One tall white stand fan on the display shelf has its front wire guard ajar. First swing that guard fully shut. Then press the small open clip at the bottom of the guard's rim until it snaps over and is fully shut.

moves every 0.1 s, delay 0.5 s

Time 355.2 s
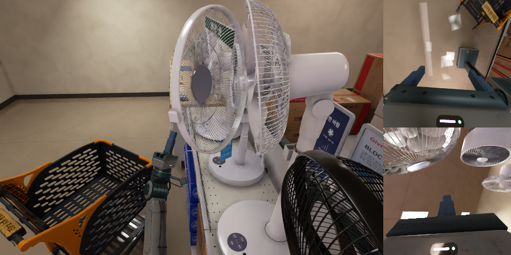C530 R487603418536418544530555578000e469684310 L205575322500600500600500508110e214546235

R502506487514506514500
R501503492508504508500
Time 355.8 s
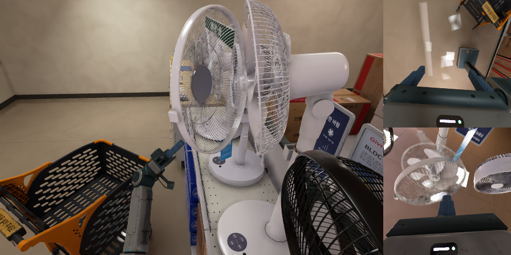C530 R493607409569428502529531590000e452687326 L205575322500600500600500508110e214546235

hold
hold
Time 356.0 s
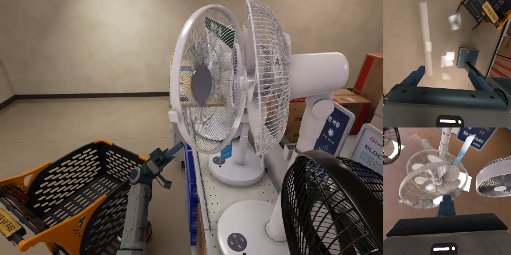C530 R493608408572430499530529591000e451686327 L205575321500600500600500508110e214546235

R500498498
R501497497
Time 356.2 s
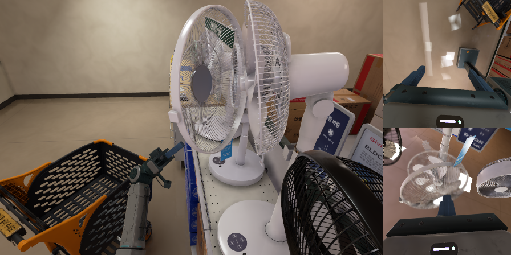C530 R493608408572431499530529591000e450686328 L205575321500600500600500508110e214546235

hold
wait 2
R507494492501500497500
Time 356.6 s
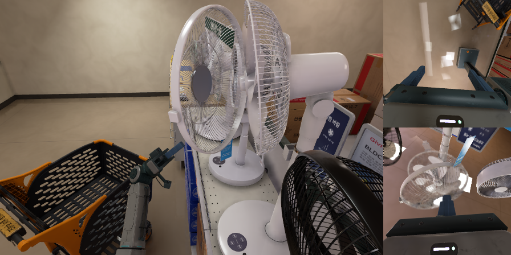C530 R493608408572431499530529591000e450686328 L205575321500600500600500508110e214546235

R514489485502500494500
R521484477502500491500
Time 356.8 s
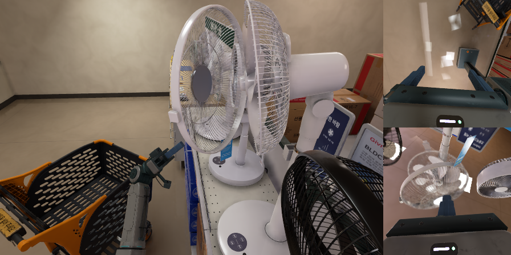C530 R493607408572431499530529591000e451686327 L205575321500600500600500508110e214546235

R526482472502499490500
R529481470502499489500
R530481470503500489500
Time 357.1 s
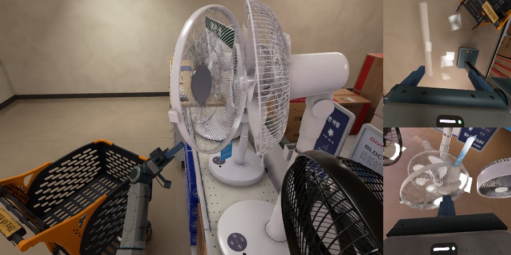C530 R493607407572430499530529591000e451686327 L205575321500600500600500508110e214546235

R530482471503500488500
R529483472503500488500
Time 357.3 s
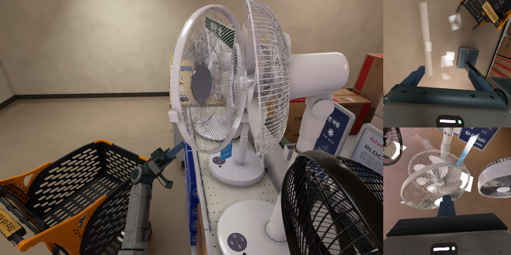C530 R496605405569428498531527591000e456685324 L204575322500600500600500508110e214546235

R527486475502500489500
R524489478502500492500
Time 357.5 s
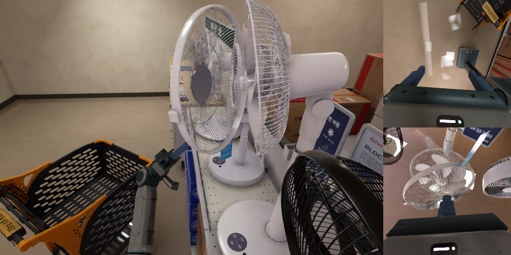C530 R500603400564423498532524592000e464683318 L205575322500600500600500508110e214547235

R523491480501500495500
R523492481
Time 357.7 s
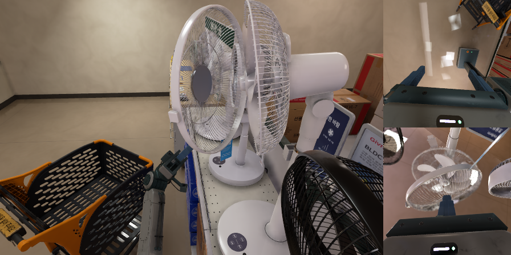C530 R505600395559419496534521592000e471680313 L205574321500600500600500508110e214546235

R526492480
R528492480
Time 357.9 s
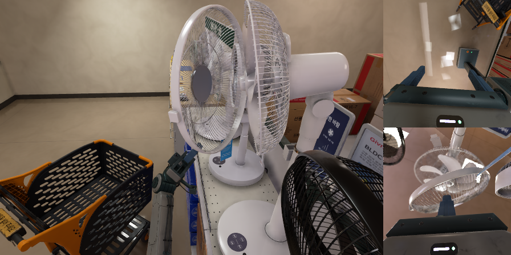C530 R510597391553415496535517592000e478676308 L205575321500600500600500508110e214546235

R531492480
R533492481
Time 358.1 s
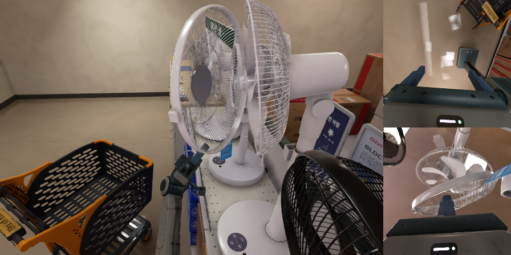C530 R514595387549413495535515592000e482672304 L205575321500600500600500508110e214546235

R534492482
R534491484
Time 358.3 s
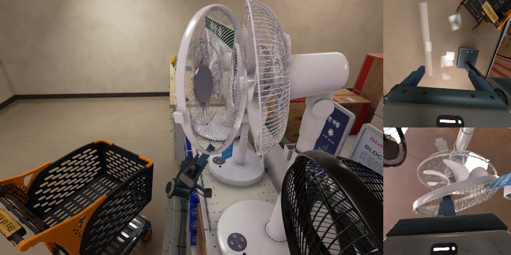C530 R518594384548412495536514592000e486669300 L205575322500600500600500508110e214546235

R530492487
R525492490
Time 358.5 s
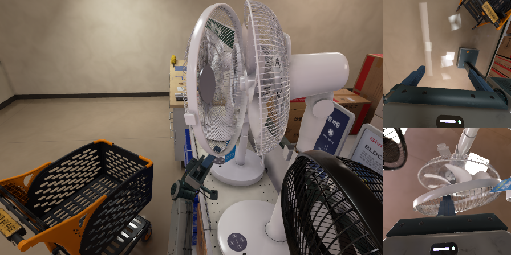C530 R523593381547412495536514592000e490664296 L205575322500600500600500508110e214546235

R518494493
R514494494
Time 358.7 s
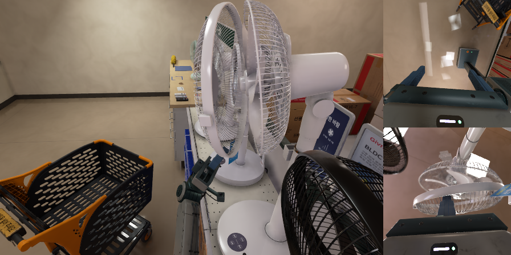C530 R528592378548412495536514592000e493659292 L205575321500600500600500508110e214546235

R510495495
R506497496
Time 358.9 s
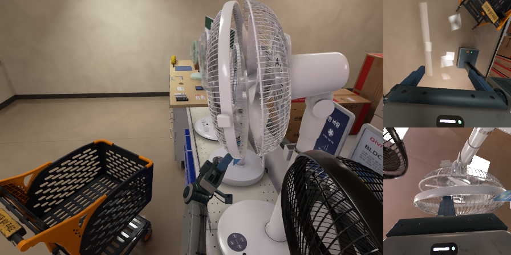C530 R534591376548412495536514592000e496655290 L205575321500600500600500508110e214546235

R500501497
R497506497
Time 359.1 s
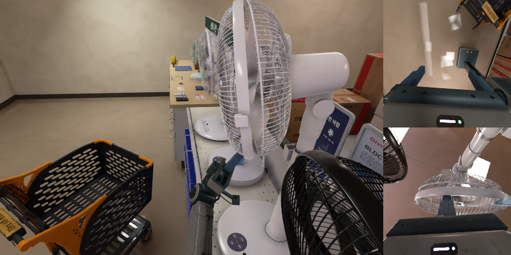C530 R538590374548412495536514592000e497653289 L205574322500600500600500508110e214546235

R495514494
R495521490
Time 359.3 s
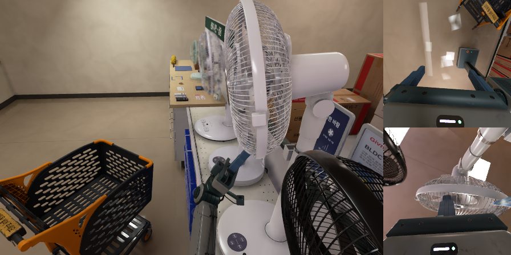C530 R541589373548412495536514592000e497652289 L205574321500600500600500508110e214546235

R499525487
R503525485
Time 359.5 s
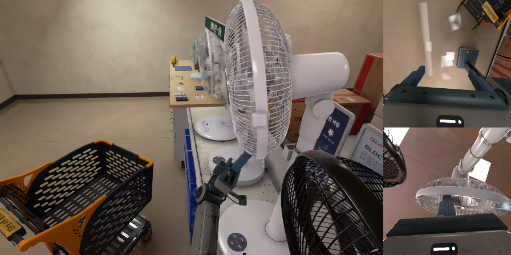C530 R541589373548412495536514592000e497652288 L205575321500600500600500508110e214546235

R509521486
R512516488
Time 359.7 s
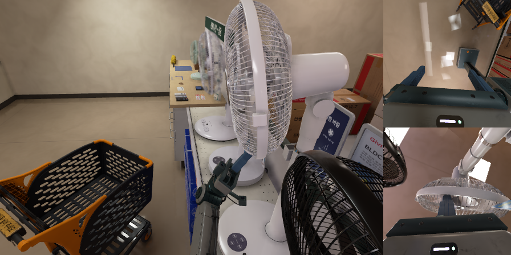C530 R541590373548412495536514592000e497652287 L205575322500600500600500508110e214546235

R510509492
hold
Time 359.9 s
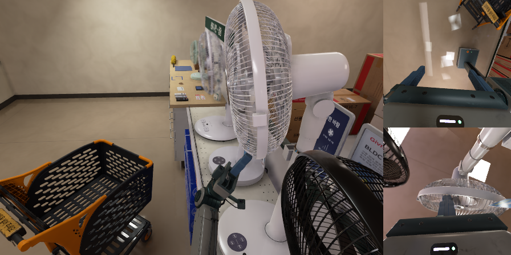C530 R540595371548412495536514592000e498651285 L205574322500600500600500508110e214546235

hold
hold
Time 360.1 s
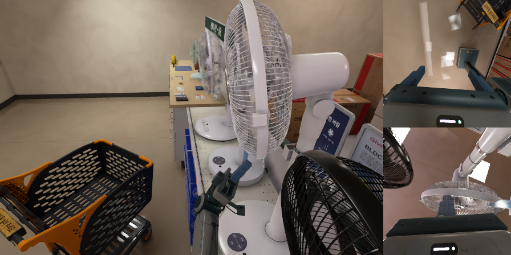C530 R541599369548412495535514592000e499649282 L205574321500600500600500508110e214546235

hold
hold
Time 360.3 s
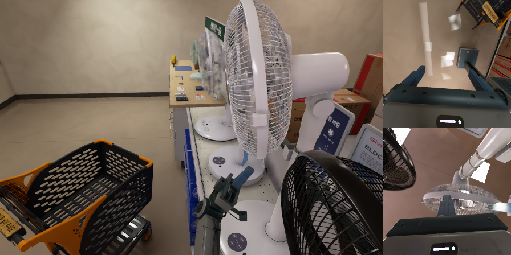C530 R543602368548412495536514592000e499649281 L205574321500600500600500508110e214546235

hold
R499498498
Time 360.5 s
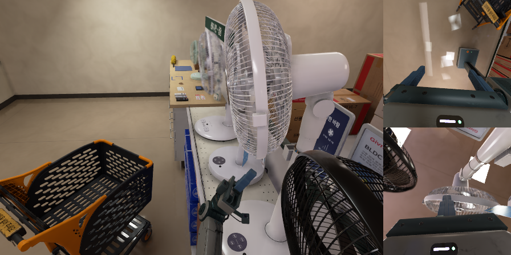C530 R544603367548412495536514592000e499649281 L205574321500600500600500508110e214546235

hold
R498498498
hold
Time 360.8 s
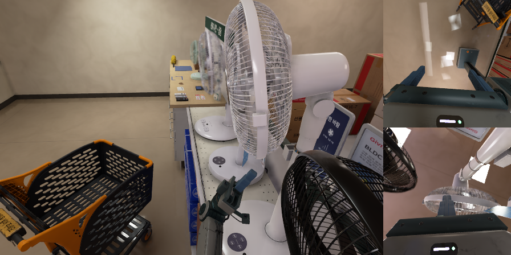C530 R544603367548412495536514592000e499649281 L205575321500600500600500508110e214546235

hold
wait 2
R508499494
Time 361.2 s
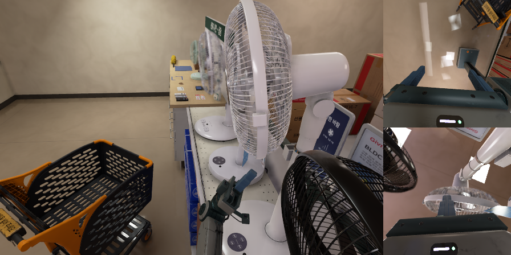C530 R544603367548412495536514592000e500648281 L205574321500600500600500508110e214546235

R517499491
R525497490
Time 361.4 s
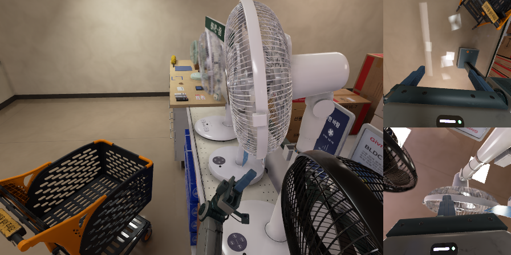C530 R544603367548412495536514592000e500648281 L205575321500600500600500508110e214546235

R527495492
R525491496
R520488499
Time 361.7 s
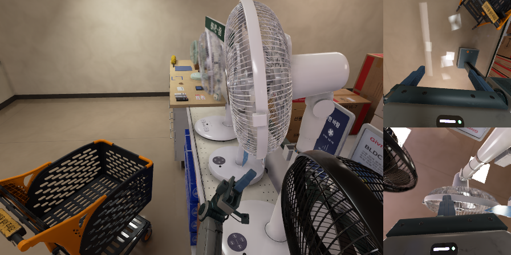C530 R544603367548412495536514592000e500648281 L205575321500600500600500508110e214546235

R514484502
R508482503
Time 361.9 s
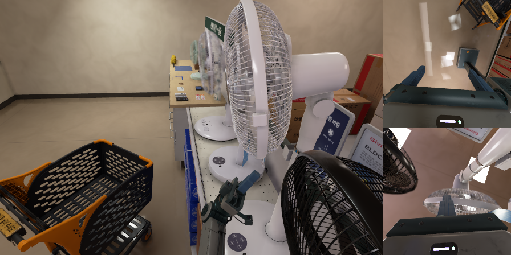C530 R548603365548412495536514592000e501646280 L205575322500600500600500508110e214546235

R499484504
R492487504
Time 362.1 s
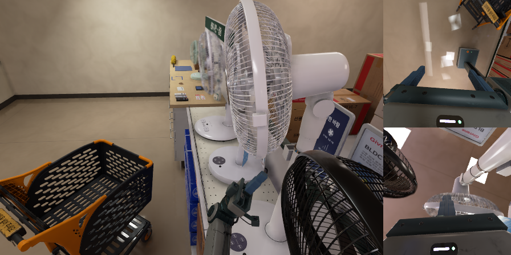C530 R553602364547412495536514592000e501645281 L205574321500600500600500508110e214546235

R485492503
R482496502
